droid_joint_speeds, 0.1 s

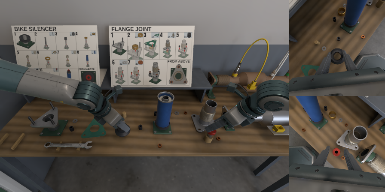R joints 113 68 -123 131 76 -54 -148, 528 -299 106, 33 23 -91, 57 -82 0, 58. L joints 104 38 -117 128 -113 53 53, 541 95 88, 29 -29 -91, -71 -71 0, 45. Torso joints 609. Base. Head 0 40. Camera 140 -1 594, 77 0 -64, 0 -100 0

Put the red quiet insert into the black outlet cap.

[0.00, 0.00, 0.00, 0.00, 0.01, 0.00, 0.00, 0.54, 0.35, -0.15, 0.24, -0.13, 0.62, 0.14, -0.17, 0.73, -0.001, 0.000, 0.000, 0.00, 0.00, 0.00]
